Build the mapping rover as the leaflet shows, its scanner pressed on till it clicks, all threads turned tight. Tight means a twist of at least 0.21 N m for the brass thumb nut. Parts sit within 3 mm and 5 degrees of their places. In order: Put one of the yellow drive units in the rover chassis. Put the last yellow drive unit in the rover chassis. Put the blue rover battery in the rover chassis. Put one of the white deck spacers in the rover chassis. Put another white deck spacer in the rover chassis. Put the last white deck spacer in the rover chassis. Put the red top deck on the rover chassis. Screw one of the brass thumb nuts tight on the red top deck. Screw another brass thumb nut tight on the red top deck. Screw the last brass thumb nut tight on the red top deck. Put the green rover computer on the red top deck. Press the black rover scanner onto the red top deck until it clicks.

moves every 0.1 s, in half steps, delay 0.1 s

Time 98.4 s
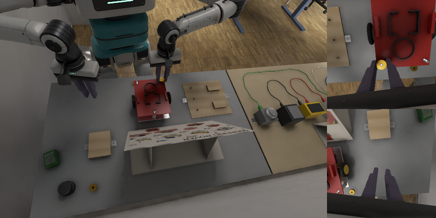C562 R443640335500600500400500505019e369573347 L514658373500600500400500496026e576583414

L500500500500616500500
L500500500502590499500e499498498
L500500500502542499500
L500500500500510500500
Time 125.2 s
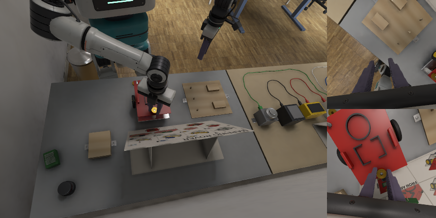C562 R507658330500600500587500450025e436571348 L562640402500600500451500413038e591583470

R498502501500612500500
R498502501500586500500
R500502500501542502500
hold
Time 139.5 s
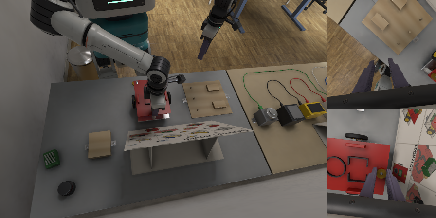C562 R506658330500600500515500401025e437568350 L562640402500600500451500413038e591583470

R501500502500500500500
hold
R500500500
hold
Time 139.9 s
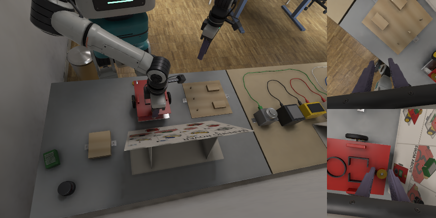C562 R506658330500600500515500401036e437568350 L562640402500600500451500413038e591583470

R499500498500492500500
R500500500500454500500
R500500500500412500500
R500500500500392500500
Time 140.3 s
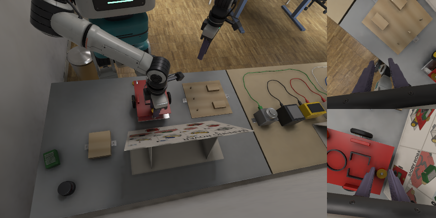C562 R506658330500600500539500408036e437569349 L562640402500600500451500413038e591583470

R500500500500388500500
R500500500500388500500
R500502500500388500500
R500502500499388498500
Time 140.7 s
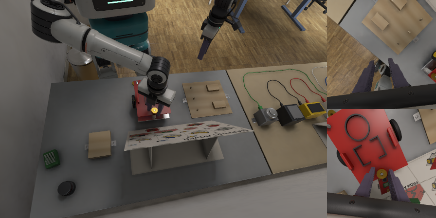C562 R506658330500600500598500478036e435573347 L562640402500600500451500413038e591583470

R500500500499390498500
R500500500500390500500
R502500499500388500500
R500500500500388500500
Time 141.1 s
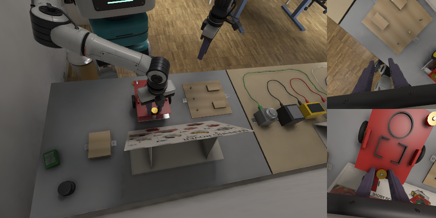C562 R507658330500600500581500558036e434576346 L562640402500600500451500413038e591583470

R499500498500388500500
R500500500500388500500e497504499
R500500500500390500500
R501500502500390500500
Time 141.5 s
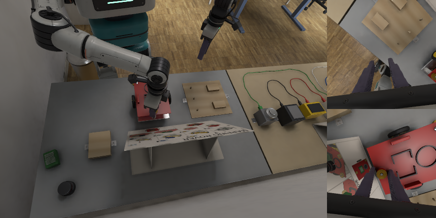C562 R506658330500600500510500599036e434578346 L562640402500600500451500413038e591583470

R500500500500388500500
R500500500500388500500
R500500500500388500500
R500500500500388500500
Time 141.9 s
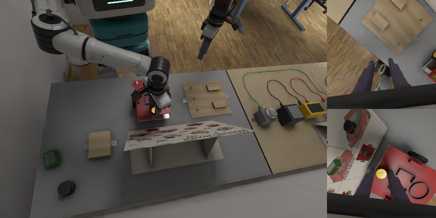C562 R506658330500600500432500574036e434580345 L562640402500600500451500413038e591583470

R500500500502388499500
R500500500500390500500
R500500500500390500500
R500500500500388500500
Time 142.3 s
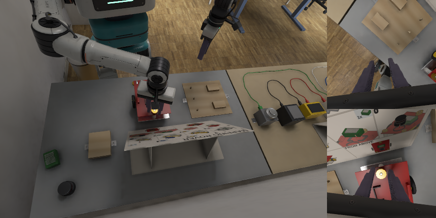C562 R506658330500600500400500509036e433582345 L562640402500600500451500413038e591583470

R499502498500388500500e500500500
R500500500500388500500
R501498502499396498464
R500500500500436500500
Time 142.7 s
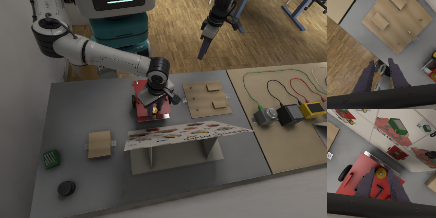C562 R506658330500600500427500432036e433582345 L562640402500600500451500413038e591583470

R500500500500478500500
hold
hold
hold
R500500500500508500500
